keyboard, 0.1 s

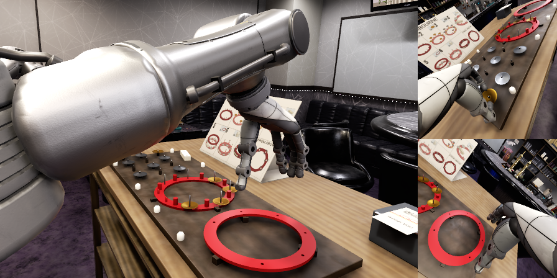R 102 184 509, 0 100 0, 80 0 59, 104, tips 9 -10 133, 25 112 135, 7 113 135, -11 113 131. L -304 338 1095, -1 99 -14, -100 0 6, 18, tips 16 -27 122, 17 -74 123, 7 -47 74, -11 -44 66. Camera 376, 1 24 97, 100 -3 0

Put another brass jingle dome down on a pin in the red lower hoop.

L> r1 x15 middle 0 0 -2 ring 0 -1 -2
